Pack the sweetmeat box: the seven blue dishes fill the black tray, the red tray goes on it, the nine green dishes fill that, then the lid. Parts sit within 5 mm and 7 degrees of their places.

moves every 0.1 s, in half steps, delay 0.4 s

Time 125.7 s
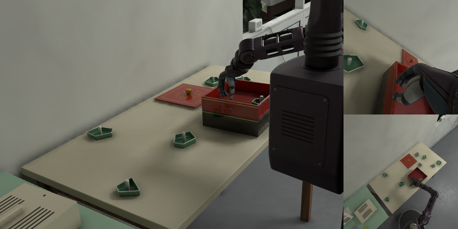C524 R531631588499600501441498580019t512523605i520555605m505555605r491534556l482533549e605570545

R419550469502464504500
R440546477502474504500
R466534486502486501500
R486524492e481508496
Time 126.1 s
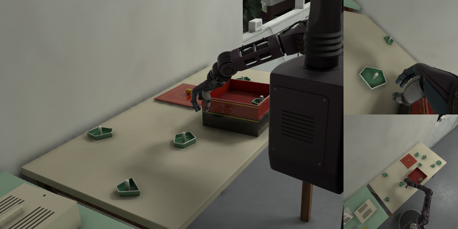C524 R509641580497600502417497556019t512523605i520555605m505555605r491534556l482533549e587575547

R496512495
hold
hold
hold
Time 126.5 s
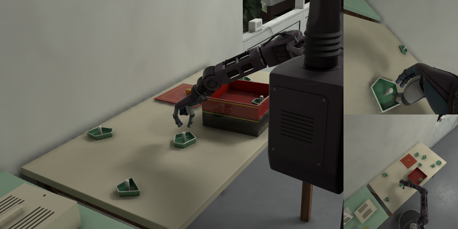C524 R497649576496600502409495542019t512523605i520555605m505555605r491534556l482533549e578580546

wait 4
R501510498
R502522497
R501526496500500503500
R500524497
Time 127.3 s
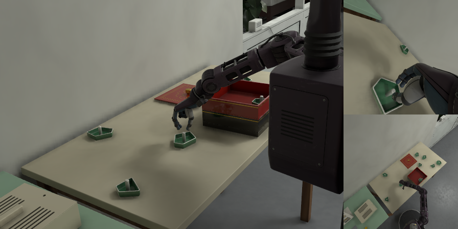C524 R497651575496600502409495542019t512523605i520555605m505555605r491534556l482533549e578580546

R500518497500500500500
R500510497
R500504497
hold
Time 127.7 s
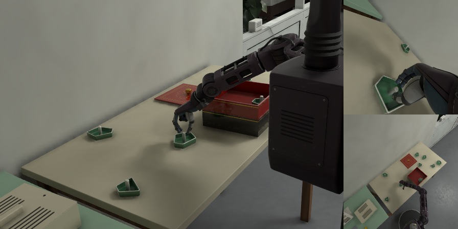C524 R497655575494600502409494542019t512523605i520555605m505555605r491534556l482533549e577583546

hold
hold
Rt500506500i500494500m500495500l501499501
hold
